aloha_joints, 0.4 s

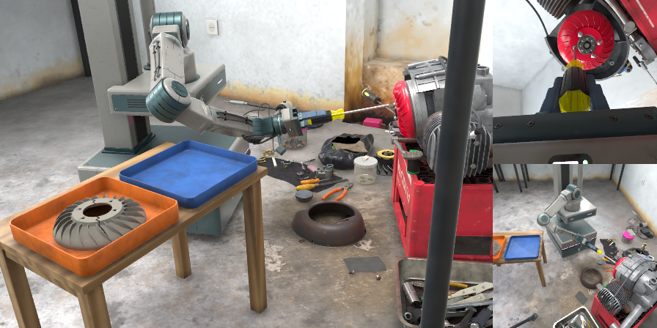R joints 75 105 45 122 -67 -65 76, 560 -54 398, 97 14 18, 5 66 -75, 31. Torso joints 107. Base. Camera 745 -1589 952, -25 87 -42, 97 25 -6
[1.308, 1.828, 0.787, 2.132, -1.173, -1.133, 1.330, 0.28, 0.107, 0.000, 0.000, 0.000]

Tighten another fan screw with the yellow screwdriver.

[1.231, 1.750, 0.714, 2.139, -1.152, -1.262, 0.961, 0.19, 0.107, 0.000, 0.000, 0.000]
